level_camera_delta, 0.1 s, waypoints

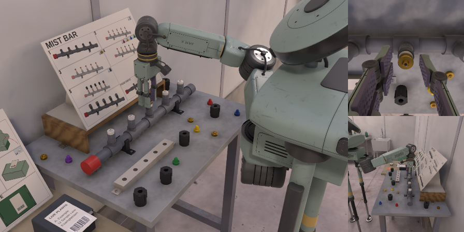R -84 677 1202, 0 100 0, 55 0 84, 38. Base. Camera 798, 0 53 85, 100 0 0

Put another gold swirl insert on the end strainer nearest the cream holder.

R505485500500500499500 B500500500
